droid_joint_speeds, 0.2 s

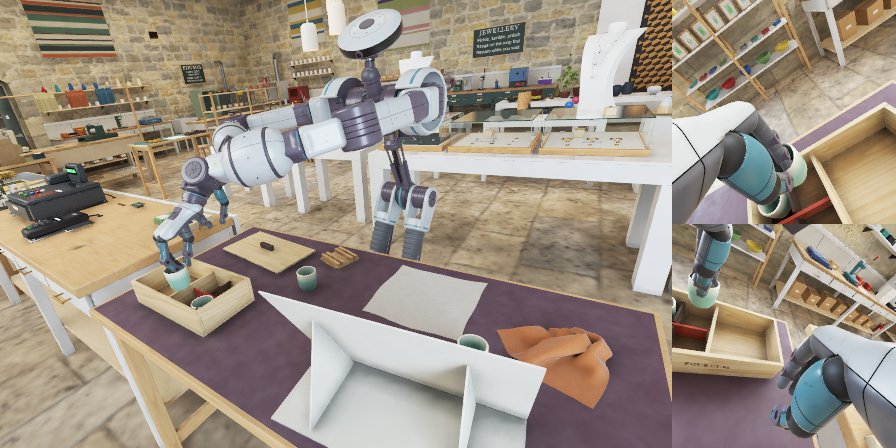R joints 101 50 -88 110 46 -82 83, 752 -210 1015, 0 -1 -100, 94 -34 0, 24, tips 21 36 153, 29 80 154, 6 80 154. L joints 110 12 -103 63 60 -62 71, 950 -37 999, 0 0 -100, -99 -15 0, 2, tips 21 -47 153, 29 -67 154, 7 -72 154. Torso joints 502. Base. Camera 1232 877 1421, -64 -66 -39, -68 73 -11

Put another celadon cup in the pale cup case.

[0.00, -0.01, 0.00, 0.00, 0.00, -0.01, 0.00, 0.80, 0.000, 0.000, 0.000, 0.000, 0.000, 0.000, 0.000, 0.000, 0.000, -0.13, 0.08, -0.03, 0.10, -0.19, 0.14, 0.12, 1.00, 0.000, 0.000, 0.000, 0.000, 0.000, 0.000, 0.000, 0.000, 0.000, 0.000, 0.000, 0.000, 0.00]
